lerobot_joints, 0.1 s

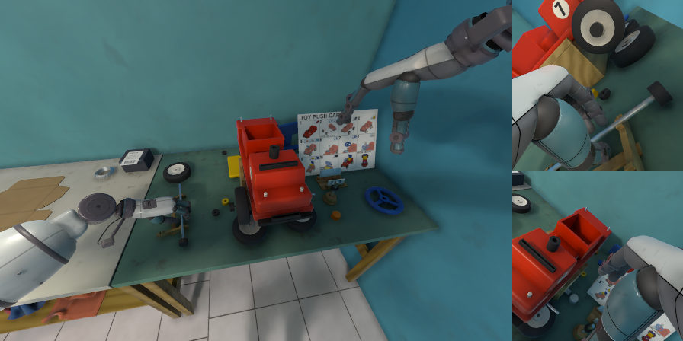R joints 94 79 -35 133 88 -88 37, 527 -317 1224, -1 0 -100, 97 26 -1, 119, tips 21 -14 152, 30 130 154, 6 130 155. L joints 51 62 -40 108 105 -43 -65, 636 224 830, 24 -29 -93, -21 92 -34, 24, tips 21 -36 153, 34 -80 154, 9 -80 154. Torso joints 448. Base. Head -9 41. Camera 215 -12 1412, 74 -11 -66, -15 -99 0
{"right_j1.pos": 94.1, "right_j2.pos": 78.7, "right_j3.pos": -34.5, "right_j4.pos": 133.3, "right_j5.pos": 87.6, "right_j6.pos": -88.3, "right_j7.pos": 37.1, "right_grip.pos": 100, "right_thumb_x.pos": 21.3, "right_thumb_y.pos": -13.6, "right_thumb_z.pos": 151.9, "right_index_x.pos": 29.9, "right_index_y.pos": 129.6, "right_index_z.pos": 153.6, "right_middle_x.pos": 5.7, "right_middle_y.pos": 130.3, "right_middle_z.pos": 154.5, "left_j1.pos": 51.0, "left_j2.pos": 61.8, "left_j3.pos": -39.9, "left_j4.pos": 108.3, "left_j5.pos": 105.1, "left_j6.pos": -43.1, "left_j7.pos": -64.9, "left_grip.pos": 20, "left_thumb_x.pos": 21.5, "left_thumb_y.pos": -36.2, "left_thumb_z.pos": 153.1, "left_index_x.pos": 33.5, "left_index_y.pos": -80.2, "left_index_z.pos": 154.5, "left_middle_x.pos": 9.0, "left_middle_y.pos": -80.4, "left_middle_z.pos": 154.5, "t1.pos": 448.4, "forward.pos": 0.0, "left.pos": 0.0, "turn_left.pos": 0.0, "pan.pos": -8.5, "tilt.pos": 41.4}

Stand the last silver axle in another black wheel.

{"right_j1.pos": 94.1, "right_j2.pos": 78.7, "right_j3.pos": -34.5, "right_j4.pos": 133.3, "right_j5.pos": 87.5, "right_j6.pos": -88.3, "right_j7.pos": 37.1, "right_grip.pos": 100, "right_thumb_x.pos": 21.2, "right_thumb_y.pos": -13.5, "right_thumb_z.pos": 151.9, "right_index_x.pos": 30.0, "right_index_y.pos": 129.5, "right_index_z.pos": 153.6, "right_middle_x.pos": 5.7, "right_middle_y.pos": 130.2, "right_middle_z.pos": 154.5, "left_j1.pos": 51.0, "left_j2.pos": 61.8, "left_j3.pos": -40.0, "left_j4.pos": 108.3, "left_j5.pos": 105.0, "left_j6.pos": -43.0, "left_j7.pos": -64.8, "left_grip.pos": 19, "left_thumb_x.pos": 21.5, "left_thumb_y.pos": -37.2, "left_thumb_z.pos": 153.1, "left_index_x.pos": 33.5, "left_index_y.pos": -79.2, "left_index_z.pos": 154.5, "left_middle_x.pos": 9.0, "left_middle_y.pos": -78.4, "left_middle_z.pos": 154.5, "t1.pos": 448.5, "forward.pos": 0.0, "left.pos": -0.1, "turn_left.pos": 0.0, "pan.pos": -8.7, "tilt.pos": 41.3}
